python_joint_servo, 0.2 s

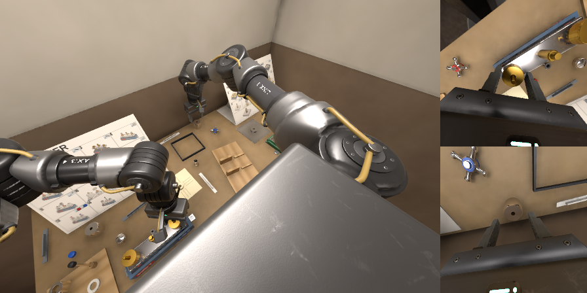R joints 91 23 -125 48 -56 19 123, 695 -366 74, 14 0 -99, 0 100 0, 61. L joints 87 -10 -101 118 -83 4 173, 283 3 102, -14 13 -98, 71 71 0, 50. Torso joints 757. Base. Camera 107 -49 645, 47 -40 -79, -65 -76 0
right.servo_j([1.596, 0.405, -2.188, 0.834, -0.986, 0.340, 2.138])
right.gripper.move(0.061)
left.servo_j([1.525, -0.168, -1.762, 2.060, -1.451, 0.068, 3.012])
left.gripper.move(0.050)
torso.move(0.757)
base.move(0.000, 0.000, 0.000)

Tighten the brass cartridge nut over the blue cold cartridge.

left.servo_j([1.526, -0.169, -1.763, 2.063, -1.450, 0.059, 3.007])
